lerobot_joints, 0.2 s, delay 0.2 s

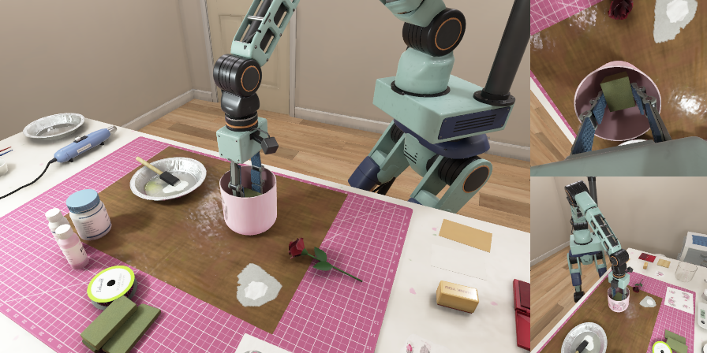R joints -1 47 20 91 -21 46 80, 555 142 77, -1 0 -100, 77 64 -1, 54. Torso joints 344. Camera 679 741 553, -22 -79 -57, -96 29 -4
{"j1.pos": -1.0, "j2.pos": 47.4, "j3.pos": 20.3, "j4.pos": 90.8, "j5.pos": -20.7, "j6.pos": 46.2, "j7.pos": 79.9, "grip.pos": 39, "t1.pos": 343.9}

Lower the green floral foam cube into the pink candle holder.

{"j1.pos": -1.2, "j2.pos": 48.0, "j3.pos": 19.9, "j4.pos": 91.0, "j5.pos": -20.9, "j6.pos": 45.2, "j7.pos": 80.0, "grip.pos": 39, "t1.pos": 344.0}
